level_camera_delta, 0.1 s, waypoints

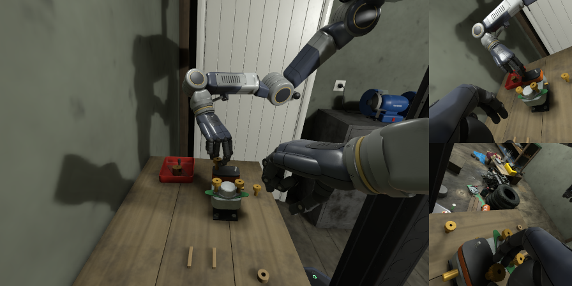R 28 294 567, -1 100 0, 64 1 -77, 29, tips 14 25 124, 24 68 125, 6 69 125, -10 40 66, -21 39 59. L 127 204 278, -16 95 26, 51 31 -81, 32, tips 15 -23 124, 24 -70 126, 7 -70 125, -10 -40 66, -21 -39 60. Base. Camera 430, 2 39 92, 100 -6 0

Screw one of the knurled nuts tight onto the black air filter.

R500499499500449500499t501502500i500498500m500498500r500501499l500500500 L500500500500500500501t501501500i500500500m500500500r500500499l501500500 B500500500
